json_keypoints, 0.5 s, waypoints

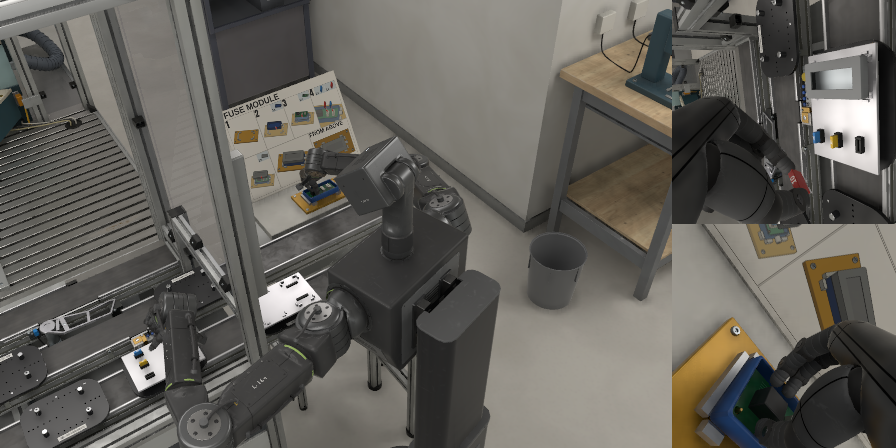R 668 -360 40, -8 -23 -97, 97 -26 -2, 25, tips 13 21 104, 20 59 104, 5 59 105, -8 34 54, -18 33 49. L 426 401 209, 29 56 -78, -67 70 25, 6, tips 13 -27 104, 13 -53 105, 5 -38 52, -9 -36 47, -18 -35 43. Base. Camera -582 812 1420, 52 -53 -67, -74 -67 -6
{"right": {"points": [677.6, -332.6, 156.1, 646.1, -354.4, 40.1, 689.9, -366.1, 39.3], "thumb": [12.8, 21.4, 104.0], "index": [19.7, 59.3, 104.3], "middle": [5.5, 59.5, 105.1], "ring": [-8.0, 33.7, 53.6], "little": [-18.0, 33.2, 48.8]}, "left": {"points": [390.8, 333.6, 302.6, 416.8, 409.8, 212.7, 434.4, 391.5, 206.1], "thumb": [12.8, -26.5, 104.1], "index": [12.7, -53.0, 105.4], "middle": [5.3, -37.8, 52.2], "ring": [-8.9, -35.7, 46.9], "little": [-18.4, -34.9, 43.1]}, "base": [0.0, 0.0, 0.000]}

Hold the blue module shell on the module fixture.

{"right": {"points": [622.6, -313.4, 231.9, 609.9, -340.3, 113.3, 655.7, -349.3, 119.8], "thumb": [12.6, 19.7, 104.3], "index": [20.3, 59.5, 105.2], "middle": [5.5, 58.9, 105.2], "ring": [-8.6, 33.6, 55.0], "little": [-17.7, 33.2, 48.9]}, "left": {"points": [390.9, 333.5, 302.5, 419.1, 407.5, 211.8, 432.4, 393.5, 206.8], "thumb": [13.9, -39.4, 100.1], "index": [14.8, -40.6, 100.7], "ring": [-9.1, -35.9, 46.6], "little": [-18.1, -34.9, 43.2]}}
